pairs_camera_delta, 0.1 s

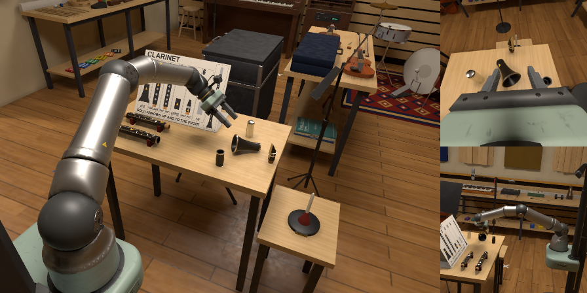R 42 -101 1143, 69 71 14, -38 52 -77, 60. Base. Camera 1467, 6 -81 -58

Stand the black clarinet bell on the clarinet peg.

position x=+11 y=+8 z=+9 rotation rx=+0.3 ry=-5.3 rz=+0.8 grip=+3 | base forward=+0 left=+0 turn_left=+0.0
